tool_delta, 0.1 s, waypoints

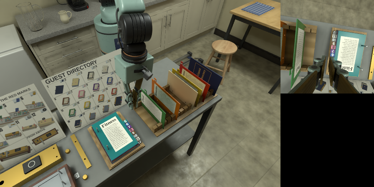R -55 585 468, -9 99 -7, -82 -11 -56, 10. Base. Camera 1618, -3 74 67, 100 4 0

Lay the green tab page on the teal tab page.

R502446461504499500500 B500500500
